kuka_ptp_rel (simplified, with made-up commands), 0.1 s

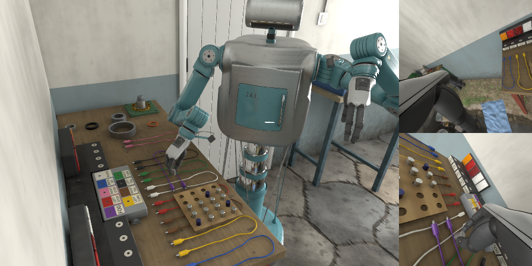R joints 19 25 -26 121 -7 -103 45, 446 -268 912, -4 -17 -98, 92 -39 3, 3, tips 15 34 123, 16 60 125, 7 44 64. L joints 83 50 -42 113 65 -107 46, 489 265 1215, 0 0 -100, -100 0 0, 96, tips 15 12 123, 21 -106 124, 4 -106 125. Torso joints 355. Base. Camera 1286 83 1578, -84 -25 -49, -30 95 3

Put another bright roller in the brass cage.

R: PTP_REL {A1 -3.43, A2 2.60, A3 3.49, A4 2.84, A5 1.69, A6 0.20, A7 0.24}
R: GRIP(0.0)
